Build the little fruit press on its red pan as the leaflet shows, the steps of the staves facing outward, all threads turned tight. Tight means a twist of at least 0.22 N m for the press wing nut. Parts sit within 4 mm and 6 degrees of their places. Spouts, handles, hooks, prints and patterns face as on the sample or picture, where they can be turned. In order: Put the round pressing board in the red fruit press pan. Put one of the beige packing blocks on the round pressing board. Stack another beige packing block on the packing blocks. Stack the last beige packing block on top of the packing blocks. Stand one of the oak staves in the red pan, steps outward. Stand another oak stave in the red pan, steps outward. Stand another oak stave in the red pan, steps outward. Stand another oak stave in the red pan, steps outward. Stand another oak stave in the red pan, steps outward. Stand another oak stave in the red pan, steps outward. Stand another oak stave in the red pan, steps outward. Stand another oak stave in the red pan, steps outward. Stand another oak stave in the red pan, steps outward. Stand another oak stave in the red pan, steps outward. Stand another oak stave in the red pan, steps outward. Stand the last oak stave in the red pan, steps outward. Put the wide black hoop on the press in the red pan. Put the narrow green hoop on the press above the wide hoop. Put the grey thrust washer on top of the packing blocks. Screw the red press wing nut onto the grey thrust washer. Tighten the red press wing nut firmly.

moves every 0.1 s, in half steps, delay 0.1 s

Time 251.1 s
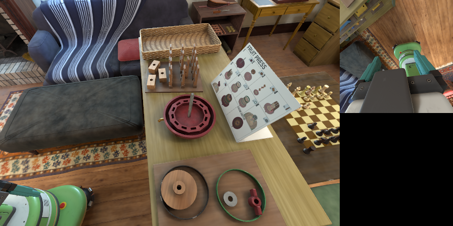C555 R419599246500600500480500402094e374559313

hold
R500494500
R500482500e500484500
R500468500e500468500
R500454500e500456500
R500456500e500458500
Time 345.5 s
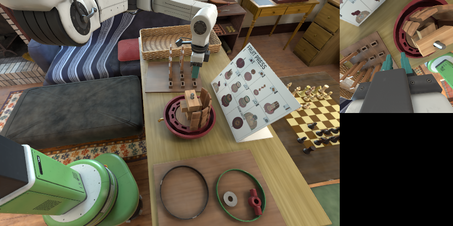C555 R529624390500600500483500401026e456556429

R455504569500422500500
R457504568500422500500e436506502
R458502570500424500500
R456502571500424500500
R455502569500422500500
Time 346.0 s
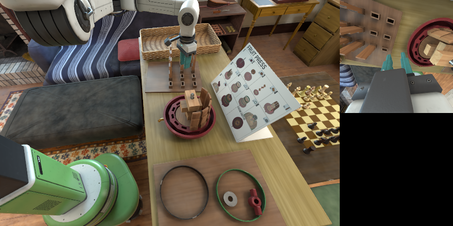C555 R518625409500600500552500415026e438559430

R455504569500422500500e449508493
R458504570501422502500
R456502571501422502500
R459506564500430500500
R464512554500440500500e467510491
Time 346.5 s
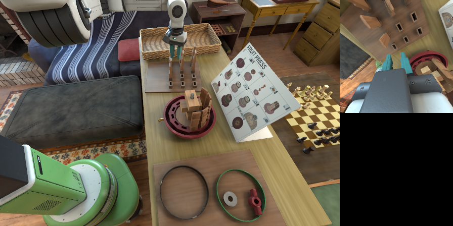C555 R507625428500600500595500470026e424562429

R477518537500456500500e481508494
R489522520500478500500
R496520505500492500500
R498510501
hold
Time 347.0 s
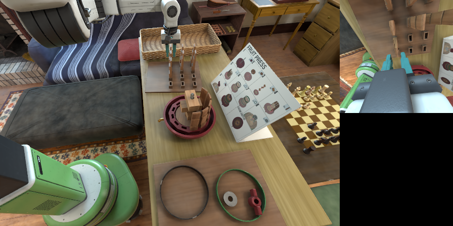C555 R501630437500600499600500503026e419565427

hold
hold
R502510499502502499500
R502522499
R502538499500504500500
R501544502500504500474
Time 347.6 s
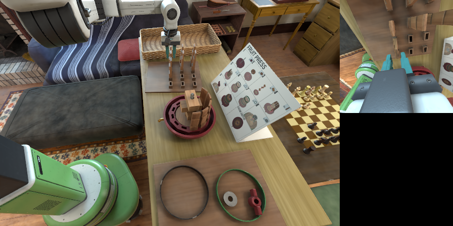C555 R501633437500600500600500503026e419567426

R502540499
R500526500
R500514500
hold
hold
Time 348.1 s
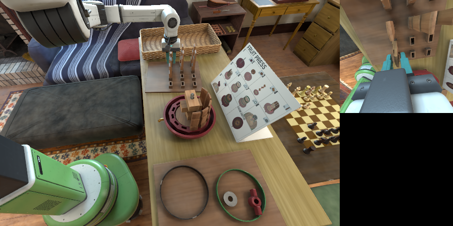C555 R501641437500600500600500501021e420571425

hold
hold
hold
hold
R500486500
R500470500e498478508
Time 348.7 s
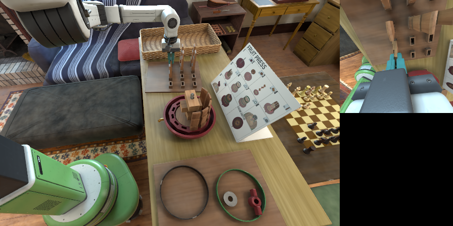C555 R501641437500600500600500501008e420571425

R499448498
R501434494501504502500
R511430478500522500500
R524436457500542500500
R534446436500560500500e532466515
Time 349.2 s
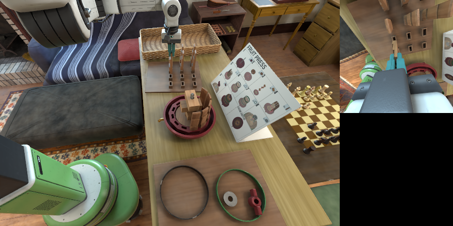C555 R503626434500600500600500490008e420564427

R540450424500570500500e542464515
R541454419498576501500e551468514
R543454417498578501500e557470512
R544454419500578500500e560472510
R543454417500576500500e568468507
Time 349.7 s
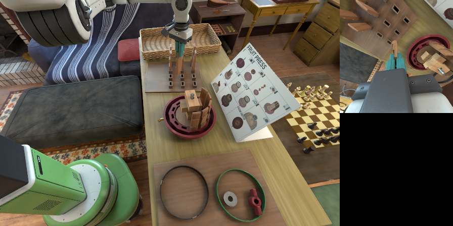C555 R514614413500600500572500431008e431555431

R541454419500576500500e568470504
R541454419500578500500e572482499
R544454419498578501500e579488495
R544456419498576501500e585480490
R542464420500576500500e585478486
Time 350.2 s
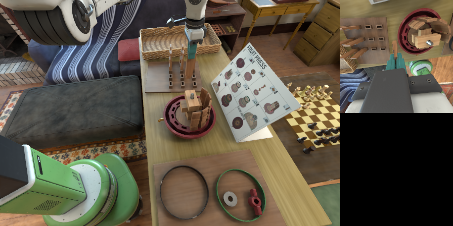C555 R525602392500600500509500400008e450549431

R539480425500572500500e576484484
R528524445500550500500
R516566470500528500500
R505586489
R501588497
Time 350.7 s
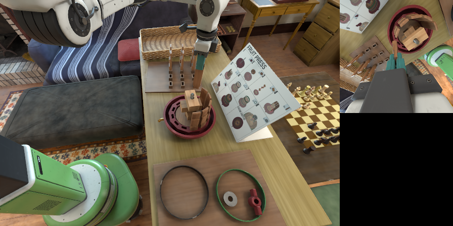C555 R532607378500600500464500407008e466549428

R498586501e491544494
R500580500e492548491
R500560500e492546491
R500538500
R500516500
